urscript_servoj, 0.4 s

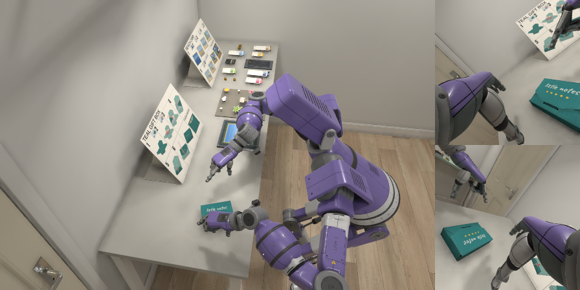R joints 106 44 -72 132 42 -66 53, 490 -2 119, 24 19 -95, 76 58 31, 72, tips 15 -12 123, 15 106 124, 7 44 75, -10 40 66. L joints 75 80 -40 135 50 -57 48, 496 240 112, 26 -6 -96, -94 22 -27, 71, tips 15 12 123, 15 -104 124, 7 -44 74, -10 -40 66. Torso joints 315. Base. Camera 398 848 1163, 8 -70 -71, -100 -6 -4
servoj([1.8454, 0.7644, -1.2564, 2.2979, 0.7351, -1.1462, 0.9163]) # right
rq_move(63) # right
set_thumb([0.015, -0.012, 0.123]) # right
set_index([0.015, 0.106, 0.124]) # right
set_middle([0.007, 0.044, 0.075]) # right
set_ring([-0.010, 0.040, 0.066]) # right
servoj([1.3174, 1.3931, -0.7036, 2.3614, 0.8667, -0.9948, 0.8324]) # left
rq_move(66) # left
set_thumb([0.015, 0.012, 0.123]) # left
set_index([0.015, -0.104, 0.124]) # left
set_middle([0.007, -0.044, 0.074]) # left
set_ring([-0.010, -0.040, 0.066]) # left
set_torso([0.315])
set_base([0.000, 0.000, 0.0000])

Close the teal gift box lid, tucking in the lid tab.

halt
